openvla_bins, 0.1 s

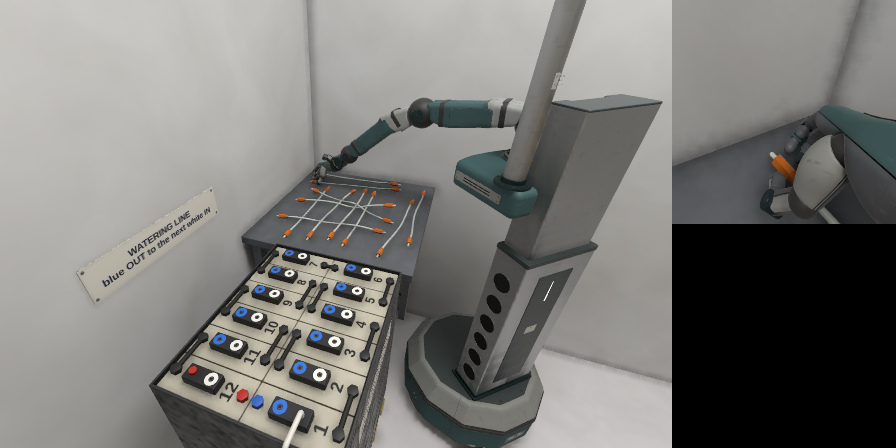R -103 -194 1475, -56 78 29, -29 -51 81, 18, tips 17 24 106, 17 70 108, 6 43 74. Base. Camera 1479, -1 -84 -54

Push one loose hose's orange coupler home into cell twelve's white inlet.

127 130 129 128 128 128 48 128 128 128 128 128 128 128 128 128 128 128 128
